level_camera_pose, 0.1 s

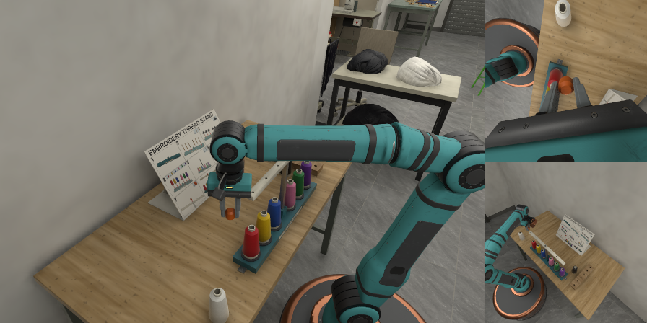R -29 614 646, 0 100 0, -100 0 4, 27. Base. Camera 883, 0 57 82, 100 -1 0
R493653411500600500400500504027 B500500500

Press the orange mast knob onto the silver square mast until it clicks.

R498642418500600501400500504000
